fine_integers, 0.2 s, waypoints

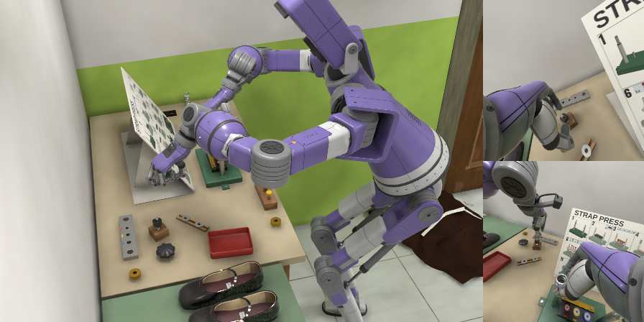R 465 22 179, -11 37 -92, 96 26 -1, 9, tips 15 30 124, 15 65 125, 6 45 63, -10 43 56. L 603 219 141, 0 0 -100, -87 -50 0, 20, tips 17 -22 106, 17 -71 107, 6 -43 74, -10 -40 66. Base. Camera 335 1490 1155, 4 -80 -59, -100 -2 -3
46528,2244,17921,-17022,-22274,-3270,949,1506,3021,12434,1502,6461,12485,629,4480,6274,-994,4347,5571,60312,21856,14136,27203,-15678,25,1953,1694,-2245,10625,1685,-7059,10723,648,-4336,7391,-996,-4031,6609,0,0,0

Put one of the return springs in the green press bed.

46528,2243,16522,-17025,-22273,-3264,0,1630,4366,12039,1663,5121,12054,626,4485,6272,-991,4259,5566,60313,21866,14169,27203,-15680,26,1954,1689,-2247,10625,1677,-7105,10724,650,-4337,7401,-1000,-4017,6517,-1,2,-2
